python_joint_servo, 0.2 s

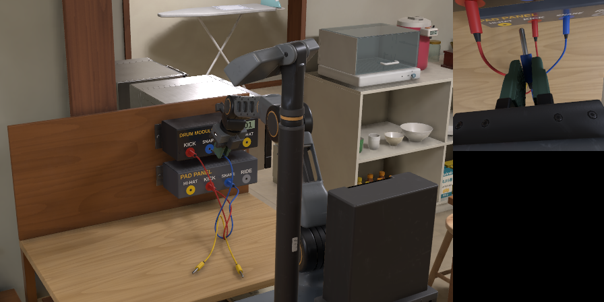R joints 9 25 79 9 47 -17, 648 -67 260, 50 4 -87, 7 -100 0, 13. Torso joints 438. Base. Camera -1197 964 987, 82 -47 -33, -49 -87 0
arm.servo_j([0.149, 0.435, 1.386, 0.154, 0.814, -0.294])
arm.gripper.move(0.013)
torso.move(0.438)
base.move(0.000, 0.000, 0.000)

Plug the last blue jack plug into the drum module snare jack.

arm.servo_j([0.143, 0.501, 1.307, 0.098, 0.820, -0.178])
arm.gripper.move(0.000)
